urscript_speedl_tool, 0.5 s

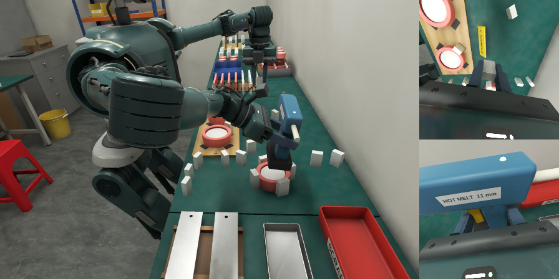R 176 337 528, 86 50 -9, -10 0 -99, 58. L 155 298 848, 1 100 -2, 95 -2 -32, 24. Base. Camera 513, -4 52 85, 100 8 0

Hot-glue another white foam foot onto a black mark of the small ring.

speedl(in_tool([0.000, 0.000, 0.000, 0.00, 0.00, 0.00]), a=5) # right
rq_move(126) # right
speedl(in_tool([0.206, -0.139, 0.073, 0.00, 0.01, 0.40]), a=5) # left
rq_move(202) # left
set_base([0.000, 0.000, 0.000])
